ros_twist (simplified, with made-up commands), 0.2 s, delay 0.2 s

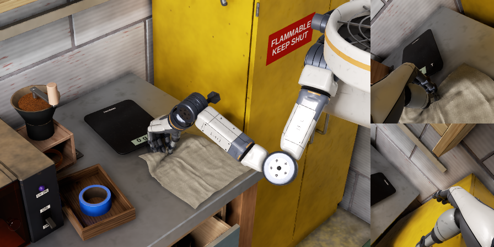R 462 79 357, 0 0 -100, 100 0 0, 96, tips 15 -12 123, 21 106 124, 4 106 125, -13 107 122, -28 104 102. L 413 333 15, 0 1 -100, -98 19 0, 0, tips 15 -39 125, 22 -50 125, 4 -48 126, -13 -47 122, -27 -49 109. Camera -358 1417 1081, 44 -67 -59, -83 -56 1

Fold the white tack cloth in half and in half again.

right_twist: {linear: {x: 0.000, y: 0.000, z: 0.000}, angular: {x: 0.00, y: 0.00, z: 0.00}}
right_gripper: {position: 0.096}
right_thumb: {thumb_x: 0.000, thumb_y: 0.000, thumb_z: 0.000}
right_index: {index_x: 0.000, index_y: 0.000, index_z: 0.000}
right_middle: {middle_x: 0.000, middle_y: 0.000, middle_z: 0.000}
right_ring: {ring_x: 0.000, ring_y: 0.000, ring_z: 0.000}
right_little: {little_x: 0.000, little_y: 0.000, little_z: 0.000}
left_twist: {linear: {x: -0.005, y: 0.001, z: 0.022}, angular: {x: 0.00, y: 0.00, z: 0.00}}
left_gripper: {position: 0.000}
left_thumb: {thumb_x: 0.000, thumb_y: 0.000, thumb_z: 0.000}
left_index: {index_x: 0.000, index_y: 0.000, index_z: 0.000}
left_middle: {middle_x: 0.000, middle_y: 0.000, middle_z: 0.000}
left_ring: {ring_x: 0.000, ring_y: 0.000, ring_z: 0.000}
left_little: {little_x: 0.000, little_y: 0.000, little_z: 0.000}
